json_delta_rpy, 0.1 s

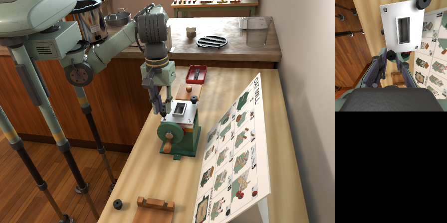R 619 -281 187, 0 0 -100, 97 -26 0, 23. Base. Camera 750 -908 645, -15 79 -60, 99 12 -9

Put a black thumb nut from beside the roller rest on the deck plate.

{"arm": {"position": {"x": 0.3, "y": -0.2, "z": -2.1}, "grip": 0.12}}
